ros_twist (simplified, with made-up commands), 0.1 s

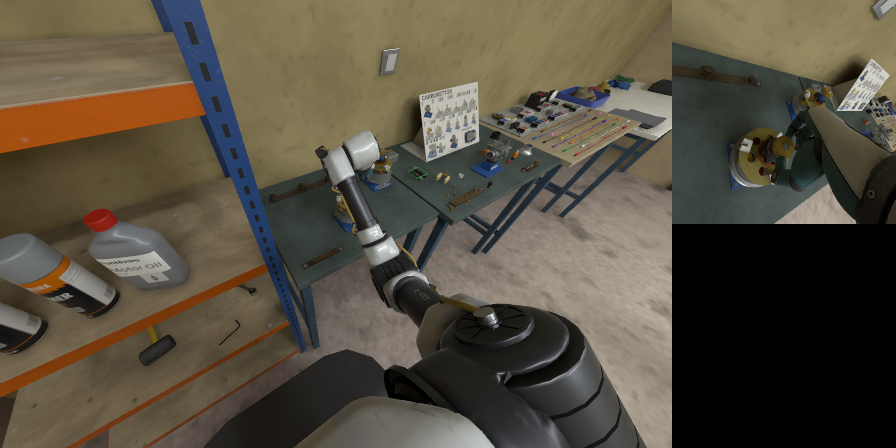R 543 -409 147, 0 0 -100, 76 -64 0, 17, tips 16 25 107, 17 68 108, 6 45 63, -10 43 56, -22 42 51. Base. Head -31 46. Camera 75 -47 611, 57 -36 -73, -52 -85 1

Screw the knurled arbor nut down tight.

twist: {linear: {x: 0.000, y: 0.005, z: -0.001}, angular: {x: 0.14, y: -0.26, z: -1.68}}
gripper: {position: 0.001}
thumb: {thumb_x: 0.000, thumb_y: 0.000, thumb_z: 0.000}
index: {index_x: 0.000, index_y: 0.000, index_z: 0.000}
middle: {middle_x: 0.000, middle_y: 0.000, middle_z: 0.000}
ring: {ring_x: 0.000, ring_y: 0.000, ring_z: 0.000}
little: {little_x: 0.000, little_y: 0.000, little_z: 0.000}
cmd_vel: {linear: {x: 0.000, y: 0.000}, angular: {z: 0.00}}
head: {pan: 0.00, tilt: 0.00}
